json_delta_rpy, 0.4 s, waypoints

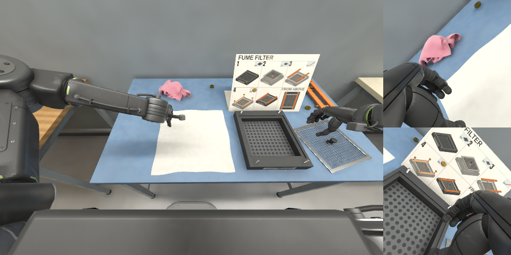R 377 -426 220, 0 0 -100, 100 0 0, 41, tips 13 15 104, 18 67 105, 3 69 105, -10 71 102, -23 71 92. L 484 98 122, 1 0 -100, -100 -3 -1, 42, tips 13 -14 104, 18 -68 105, 3 -70 105, -10 -70 102, -23 -71 92. Base. Head 0 55. Camera 125 -1 580, 57 0 -82, 0 -100 0

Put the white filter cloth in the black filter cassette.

{"right": {"position": {"x": -0.2, "y": 0.4, "z": 0.1}, "grip": 0.59, "thumb": {"thumb_x": -1.0, "thumb_y": -5.7, "thumb_z": 0.1}, "index": {"index_x": 0.0, "index_y": 2.4, "index_z": 0.2}, "middle": {"middle_x": 0.0, "middle_y": 0.2, "middle_z": 0.2}, "ring": {"ring_x": 0.0, "ring_y": -0.3, "ring_z": 0.0}, "little": {"little_x": -0.1, "little_y": -0.1, "little_z": 0.1}}, "left": {"position": {"x": -27.3, "y": 55.9, "z": -62.8}, "rotation": {"roll": 0.0, "pitch": 0.5, "yaw": 0.4}, "grip": 0.59, "thumb": {"thumb_x": -1.0, "thumb_y": 5.6, "thumb_z": 0.1}, "index": {"index_x": 0.0, "index_y": -1.7, "index_z": 0.5}, "middle": {"middle_x": 0.0, "middle_y": 0.4, "middle_z": 0.2}, "ring": {"ring_x": 0.0, "ring_y": 0.5, "ring_z": 0.0}, "little": {"little_x": 0.0, "little_y": 0.3, "little_z": 0.0}}}
